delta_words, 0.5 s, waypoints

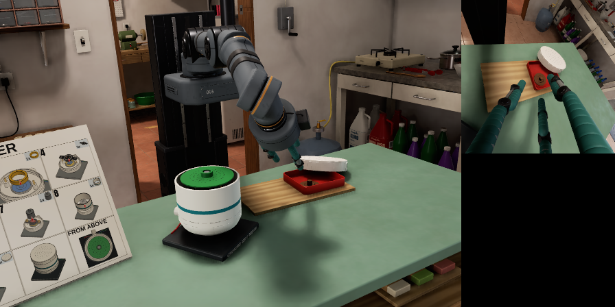R 125 363 992, 28 67 69, 46 -72 52, 58. Camera 499, -2 33 94, 100 6 0

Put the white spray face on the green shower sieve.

R right 72 down 62 away 91 tipaway 7 ccw 7 tipright 14
